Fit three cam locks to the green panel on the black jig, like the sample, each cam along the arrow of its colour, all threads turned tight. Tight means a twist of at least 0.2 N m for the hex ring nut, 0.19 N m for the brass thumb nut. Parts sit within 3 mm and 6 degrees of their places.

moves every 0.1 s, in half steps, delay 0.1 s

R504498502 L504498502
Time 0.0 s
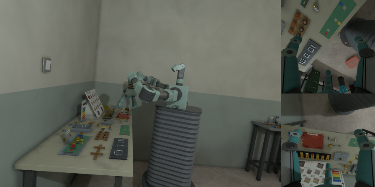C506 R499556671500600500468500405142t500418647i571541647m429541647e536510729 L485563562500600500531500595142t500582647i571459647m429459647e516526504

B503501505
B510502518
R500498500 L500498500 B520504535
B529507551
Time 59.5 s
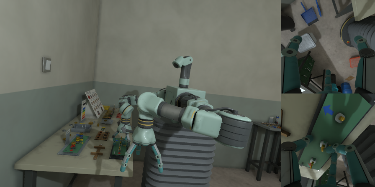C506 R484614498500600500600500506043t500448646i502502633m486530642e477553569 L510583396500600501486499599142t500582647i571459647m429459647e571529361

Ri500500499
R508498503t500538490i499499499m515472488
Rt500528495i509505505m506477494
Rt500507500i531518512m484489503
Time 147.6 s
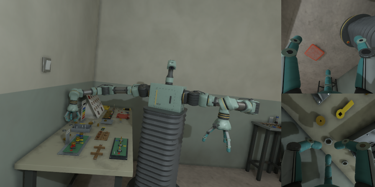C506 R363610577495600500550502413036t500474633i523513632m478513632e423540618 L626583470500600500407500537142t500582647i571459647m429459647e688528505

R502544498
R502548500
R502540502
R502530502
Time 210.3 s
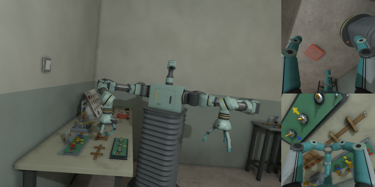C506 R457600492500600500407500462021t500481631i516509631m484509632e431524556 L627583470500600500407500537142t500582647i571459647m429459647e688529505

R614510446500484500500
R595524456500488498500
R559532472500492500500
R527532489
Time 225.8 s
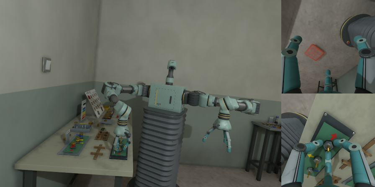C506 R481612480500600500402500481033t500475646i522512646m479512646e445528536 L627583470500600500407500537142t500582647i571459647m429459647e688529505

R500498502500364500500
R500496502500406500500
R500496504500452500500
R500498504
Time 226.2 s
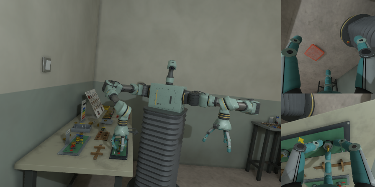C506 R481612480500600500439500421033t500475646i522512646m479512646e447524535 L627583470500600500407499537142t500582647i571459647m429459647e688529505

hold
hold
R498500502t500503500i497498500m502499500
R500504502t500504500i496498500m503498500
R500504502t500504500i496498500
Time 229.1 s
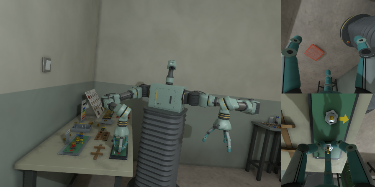C506 R481613480500600500589500454018t500483645i514509646m484509645e445551540 L627583470500600500407499537142t500582647i571459647m429459647e688528505

R500496502500636502500
R500496502500596500500
R500496502500548500500
hold
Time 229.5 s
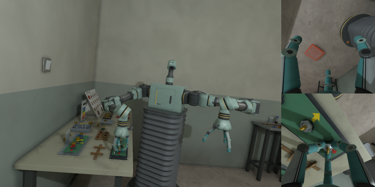C506 R481613480500600500535500406018t500483645i514509645m484508645e447558541 L627583470500600500407499537142t500582647i571459647m429459647e688528505

Rt500524486i470482476m530482477
Rt500521489i474485481m526484482
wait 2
R498496502
R498494502
hold
Rt500523487i473484480m528484480
Rt500522488i474485481m527485482
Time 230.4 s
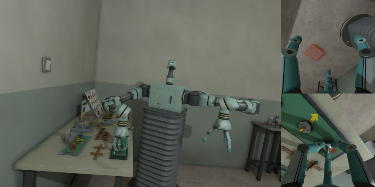C506 R481613480500600500533500406019t500482646i514509646m484508645e447558541 L627583470500600500407499537142t500582647i571459647m429459647e688528505

hold
Rt500523487i473484480m528484480
Rt500512494i485491491m516491491
Rt500499500i499500500m501500500
Rt500498500i501501500m499501500
Rt500498500i502501500m498501500
Rt500497499i502501499m497501499
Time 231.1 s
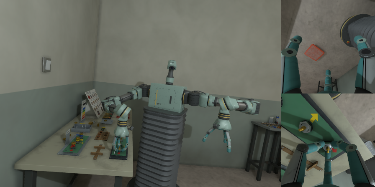C506 R481613479500600500533500406023t500480646i516510647m482509646e447558541 L627583470500600500407499537142t500582647i571459647m429459647e688528505

Rt500497500m497501500
Rt500498500i502501500m499501500
Ri501501500
R500498504500474500500t500499500i503502500m500501500
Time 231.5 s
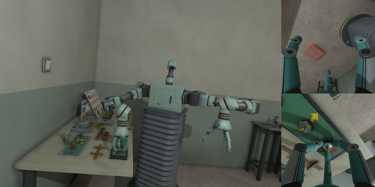C506 R481613479500600500533500406028t500477646i518511646m480510645e447558541 L627583470500600500407499537142t500582647i571459647m429459647e688528505

R500494504500428500500m499502501
R500492502500384500500t500498501i503501501
R500492502500362500500
R500496502500358500500
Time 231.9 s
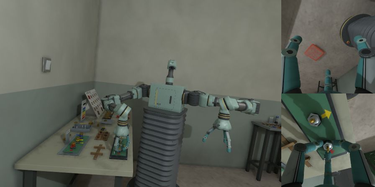C506 R481612479500600500572500430032t500476646i521512646m479512646e446554541 L627583470500600500407499537142t500582647i571459647m429459647e688528505

R500498504500358498500m499501500
R500498504500358498500
R498498504500356500500
R498496502500356500500
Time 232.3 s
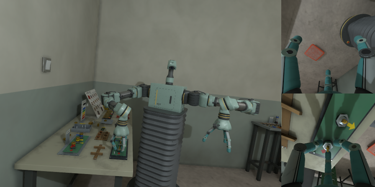C506 R481612480500600500599500510034t500475647i522512647m479513646e444547540 L627583470500600500407500537142t500582647i571459647m429459647e688528505

R500498502500356500500
R500496502500356500500
R500498502500356500500
R500496502500356500500
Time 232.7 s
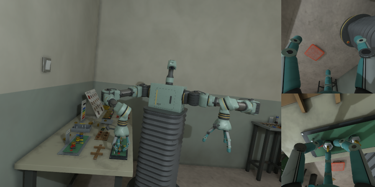C506 R481612479500600500555500584034t500475647i522512647m478513646e444541538 L627583470500600500407499537142t500582647i571459647m429459647e688528505

R500498502500358498500
R500496504500358498500
R500498504500356498500
R500498504500356500500
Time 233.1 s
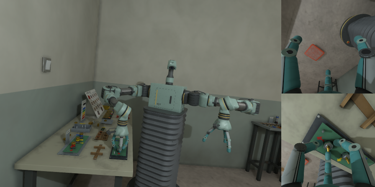C506 R481612480500600500471500596034t500475647i522512647m478513646e444535537 L627583470500600500407499537142t500582647i571459647m429459647e688528505

R500498502500356500500
R500496502500356500500
R500496502500356498500
R498498502500356498500
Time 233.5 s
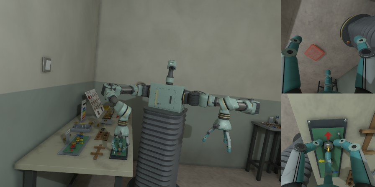C506 R481612480500600500407499538034t500475647i522512647m478513646e445530536 L627583470500600500407499537142t500582647i571459647m429459647e688528505

R498498502500358498500
R500498504500358500500
R500496504498356500500
R500498504500382500500
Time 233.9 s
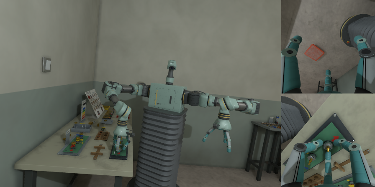C506 R481612480500600500412500453034t500475647i522512647m478513646e446526535 L627583470500600500407500537142t500582647i571459647m429459647e688528505

R500496502500428500500
R500498502
hold
hold
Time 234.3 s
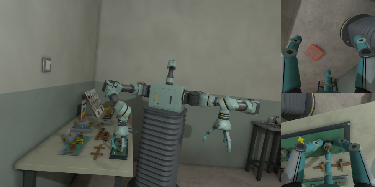C506 R481612480500600500439500421034t500475647i522512647m478513646e447524534 L627583470500600500407499537142t500582647i571459647m429459647e688528505

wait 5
R500502504t500505500i495497500m504498500
R500504504
R500504504t500505500i495497500m504498500
R500500502500508500500t500505500i495497500m504497500
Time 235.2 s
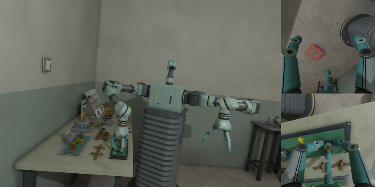C506 R481613480500600500439500421027t500479647i519511647m481511646e447525534 L627583470500600500407499537142t500582647i571459647m429459647e688528505

R500498502500550500500t500505500i499500500m504498500
R500498504500596500500t500503500m500499500
R500500504498632500500t500512494i483491491m515491492e491528507
R500500502498642500500t500521487i471484480m526484481
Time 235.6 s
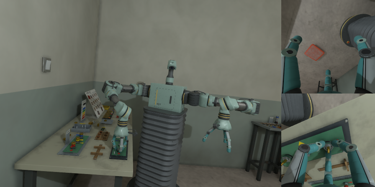C506 R482613480500600500415500447022t500482647i518510647m483511647e446527535 L627583470500600500407499537142t500582647i571459647m429459647e688528505

R498498502500644500500t500526483i466481473m531481475
R498498504500644500500t500527482i464480470m533480472
R498496504500646500500t500528481i463480468m534479471
R500496504500646500500t500529480i461479467m535479470
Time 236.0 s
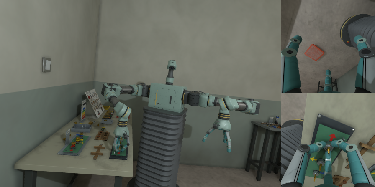C506 R482613480500600500402500521018t500484646i516508646m485510645e445531536 L627583470500600500407499537142t500582647i571459647m429459647e688528505

R500496504500646500500
R500496504500644500500
R499496506500644500500
R499496506500644500500
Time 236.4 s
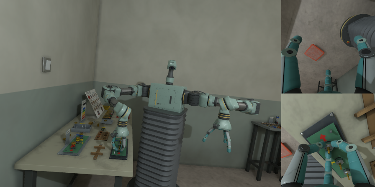C506 R481613479500600500455500589018t500484645i516508646m485510645e444535537 L627583470500600500407500537142t500582647i571459647m429459647e688528505

R499496506500646500500
R500496504500646500500
R502496504500646500500
R502496504500644500500
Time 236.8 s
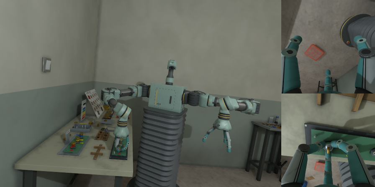C506 R481613479500600500541500591018t500484646i515508646m485509645e444540538 L627583470500600500407499537142t500582647i571459647m429459647e688528505

R502496504500644500500i462481467
R502496504500644500500e506542505
R502496504500644500500
R502498502500644500500
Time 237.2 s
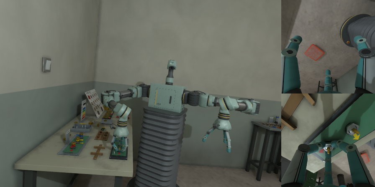C506 R481613480500600500596500526018t500484645i515508646m485509645e444546539 L627583470500600500407500537142t500582647i571459647m429459647e688528505

R502496502500644500500
R502496502498646500500
R502496502498646500500
R502498502500636500500
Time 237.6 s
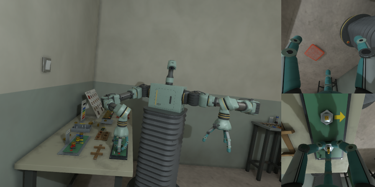C506 R481613480500600501581500442018t500484645i515508646m485509645e445553541 L627583470500600500407500537142t500582647i571459647m429459647e688529505

R500498502500594500500
R500496502500548500500
hold
hold
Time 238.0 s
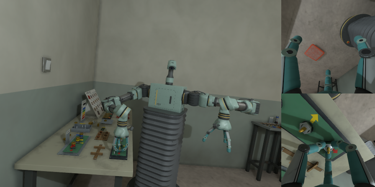C506 R481613480501600500531500405018t500484645i515508646m485509645e446558541 L627583470500600500407499537142t500582647i571459647m429459647e688529505

hold
Rt500516492i478489487m521488488
Rt500499500i499500500m501500500
Rt500499500i501501500m499501500
R500498502t500498500i502501500m498501500
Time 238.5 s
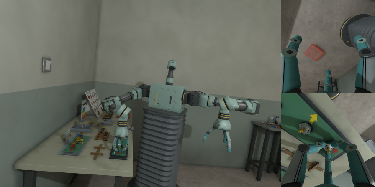C506 R481613480501600500530500405021t500482646i516509646m483510646e446558541 L627583470500600500407499537142t500582647i571459647m429459647e688529505

Rt500498499i502501499m498502499
Rt500496500i504502500m496502500
Rt500494500i504503500m496502500
Rt500496501m498501501
R500496502500474500500
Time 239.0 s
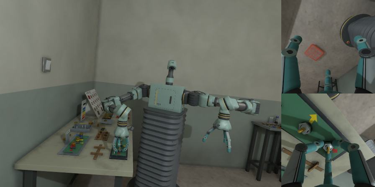C506 R481613480500600500530500405030t500477646i520511646m479512646e446558541 L627583470500600500407499537142t500582647i571459647m429459647e688529505

R500494502500426500500
R500492502500384500500
R498494502500362500500
R498496502500358500500
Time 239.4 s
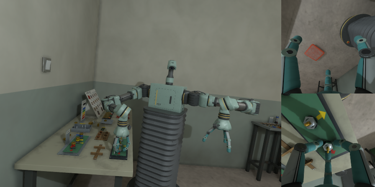C506 R482613480500600500561500421033t500475647i522512646m479512647e446555541 L627583470500600500407499537142t500582647i571459647m429459647e688529505

R498496502500356500500
R500496504500356500500
R500496504500356498500
R500498504500356498500
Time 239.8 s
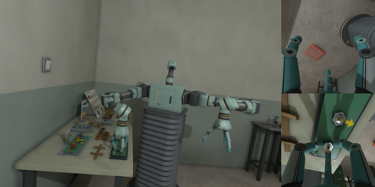C506 R481612480500600500600500497033t500475647i522513646m479512647e444547539 L627583470500600500407499537142t500582647i571459647m429459647e688529505

R500498502500356498500
R500498502498356500500
R500496502498356500500
R500496502500356500500
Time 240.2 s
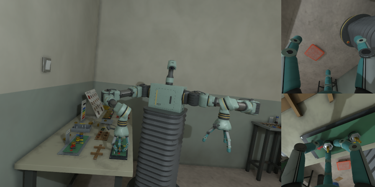C506 R481613480500600500566500575033t500475647i522513646m479512647e444541538 L627583470500600500407500537142t500582647i571459647m429459647e688529505

R500496502500356500500
R500496502500356500500
R498496502500356500500
R498498502500356500500
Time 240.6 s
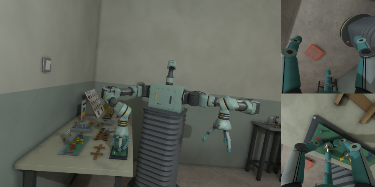C506 R481612480500600500484500599033t500475647i522513646m479512647e444535537 L627583470500600500407499537142t500582647i571459647m429459647e688529505

R498498502500356498500
R500498502500356498500
R500496502500356498500
R500496502500356500500
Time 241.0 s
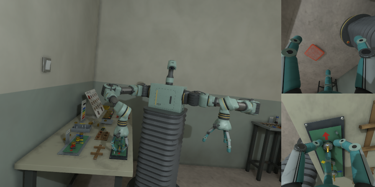C506 R481612479500600500413500550033t500475647i522513646m479512647e445531536 L627583470500600500407500537142t500582647i571459647m429459647e688529505

R500496502500356500500
R500498504500356500500
R500498502500356500500
R500498504500382500500
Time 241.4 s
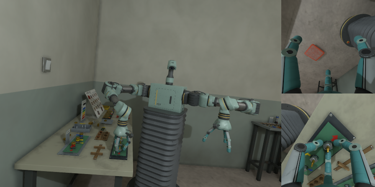C506 R481612479500600500406500465033t500475647i522513646m479512647e446526535 L627583470500600500407499537142t500582647i571459647m429459647e688529505

R500496502500430500500
R500496502500472498500
hold
hold
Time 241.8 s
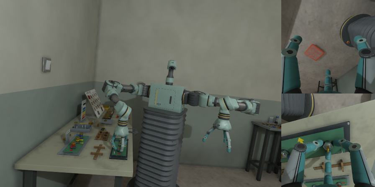C506 R481612479500600500437500422033t500475647i522513646m479512647e447524534 L627583470500600500407499537142t500582647i571459647m429459647e688529505

hold
R497502506t500505500i497498500m504497500
R497504506
R499504506t500505500i497498500m504497500
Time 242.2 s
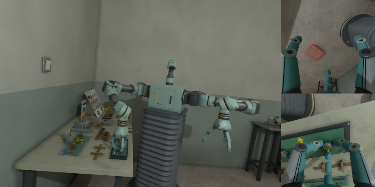C506 R481612479500600500438500422029t500478647i520512646m480511647e447525534 L627583470500600500407499537142t500582647i571459647m429459647e688529505

R500502504500508500500t500505500i496498500m505498500
R500500504500550500500t500505500m505498500
R500498502500596500500t500500499i496498500m501500500e496522504
R500500502500632502500t500507496i492496496m508494495
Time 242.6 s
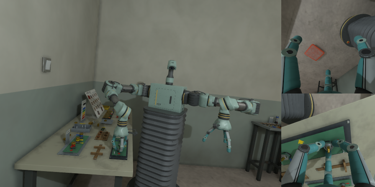C506 R481613480500600500426501432022t500482647i518510647m485510647e447525535 L627583470500600500407499537142t500582647i571459647m429459647e688529505

R500500502500642502500t500520489i476487485m523485484
R498500502500644502500t500530481i465481472m534478470
R498498502498644500500t500532479i463480469m536477467
R498498504498646500500t500531480
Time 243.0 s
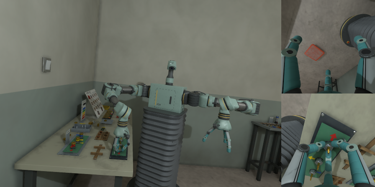C506 R481613480500600501403500522018t500484645i516509645m486509646e445530536 L627583470499600500407499537142t500582647i571459647m429459647e688529505

R498496504498644500500m535477468
R498498504500644500500
R498496504500644500500i464481470
R498498504500646502500
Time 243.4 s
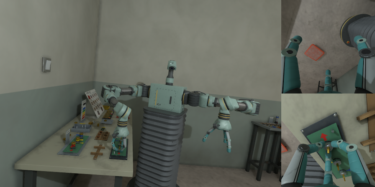C506 R481613480500600500446500584018t500484646i516508645m486509645e444534537 L627583470500600500407499537142t500582647i571459647m429459647e688529505

R500498504500644502500
R500498504500644500500
R500498504500644500500
R500498504500646500500
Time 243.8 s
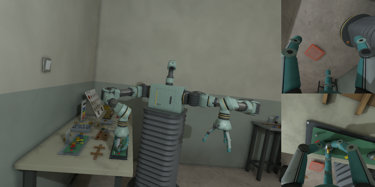C506 R481613479500600500530500595018t500484646i516509645m486509646e444538538 L627583470500600500407499537142t500582647i571459647m429459647e688529505

R500498504502644500500e506538503
R500498504500644500500
R499498506500644500500
R499498506500644500500i464481469m534476468
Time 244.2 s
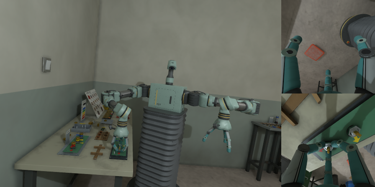C506 R481613479500600500593500537018t500484646i516509645m486510645e444545539 L627583470500600500407499537142t500582647i571459647m429459647e688529505

R502498504500644500500
R502498504500644500500
R502498504500644500500
R502498504500644498500
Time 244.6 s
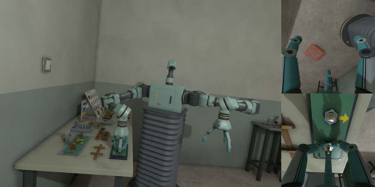C506 R481613480500600500582500442018t500484646i516509645m486509645e445553541 L627583470500600500407500537142t500582647i571459647m429459647e688529505

R502498504500636498500
R500498502500596500500
R500498502500548500500
R500498502500514500500
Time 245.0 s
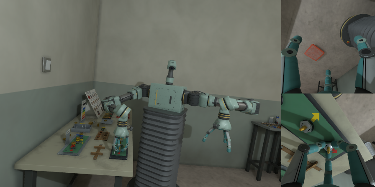C506 R481613480500600500533500406018t500484646i516509645m486509645e446557541 L627583470500600500407500537142t500582647i571459647m429459647e688529505

hold
Ri463482469m534475468
Rt500524487i470485479m528481479
Rt500508497i489494495m510492495
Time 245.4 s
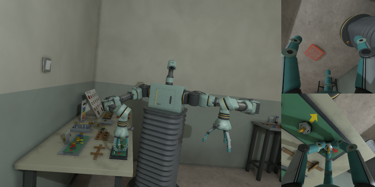C506 R481613480500600500530500405018t500484646i516509645m486509646e446557541 L627583470500600500407499537142t500582647i571459647m429459647e688529505

Rt500499500i501500500m500501500
Rt500498500i502501500m499501500
Rt500497499i503501499m498502499
Rt500497500i503502500m497502500
Rt500497500i503502500m497502500
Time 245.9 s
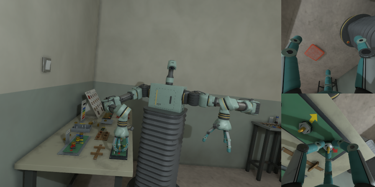C506 R481613480500600500530500405023t500481646i518510646m484510646e446557541 L627583470500600500407499537142t500582647i571459647m429459647e688529505

Rt500497500
R500498504500492500500m498502500
R500496504500450500500
R500492502500404500500
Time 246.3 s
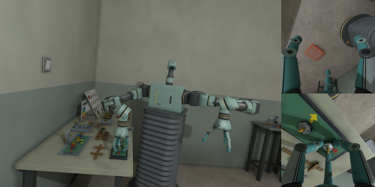C506 R481613480500600500531500405029t500478646i520511645m481512645e446557541 L627583470500600500407499537142t500582647i571459647m429459647e688529505

R500492502500368500500t500501500
R500494502500358500500t500499501m499500501
R500496502500356498500
R500496502500356498500t500498501i501501501m498500501
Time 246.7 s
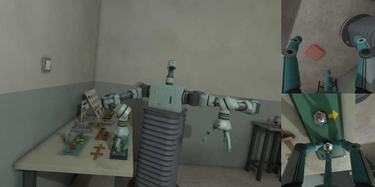C506 R481613480500600500584500446030t500477646i521512646m480513646e445551540 L627583470500600500407499537142t500582647i571459647m429459647e688529505

R498496502500356500500
R500498504500356500500
R500498502500356500500
R500498502500356498500
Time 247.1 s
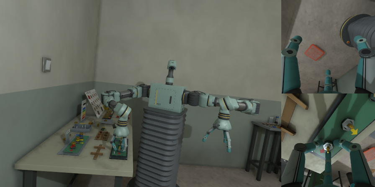C506 R481613480500600500595500531033t500476647i522513646m479513647e444545539 L627583470500600500407500537142t500582647i571459647m429459647e688529505

R500496502500356498500
R500496504500356500500
R500496502500354500500
R500496502498354500500
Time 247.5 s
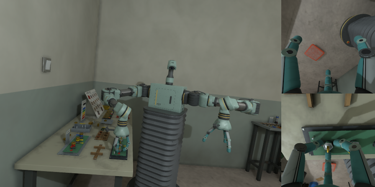C506 R481613480500600501537500593033t500476647i522513647m479513647e444539538 L627583470500600500407500537142t500582647i571459647m429459647e688529505

R500498502500356498500
R500498504500356498500
R500496502500356500500
R500496502500356500500
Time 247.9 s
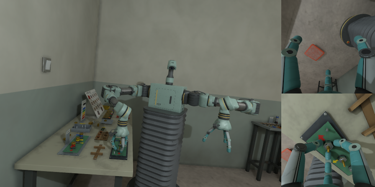C506 R481613480500600500442500581033t500476647i522513647m479513647e445532536 L627583470500600500407500537142t500582647i571459647m429459647e688529505

R500496502500356500500
R500498504500356500500
R500498502500356498500
R500498504500356498500
